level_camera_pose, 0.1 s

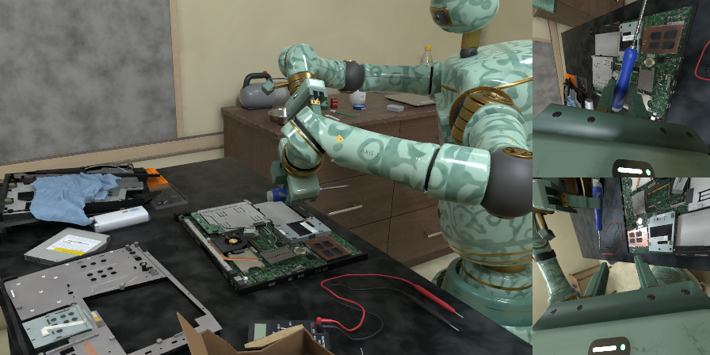R 105 309 1063, 14 70 -70, -41 69 60, 46. L 47 370 888, -11 74 66, 21 67 -71, 23. Camera 532, 0 36 93, 100 -1 0
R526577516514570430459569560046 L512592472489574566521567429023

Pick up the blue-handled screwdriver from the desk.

R524580506514562423485578561046 L515592483488565575513576436000
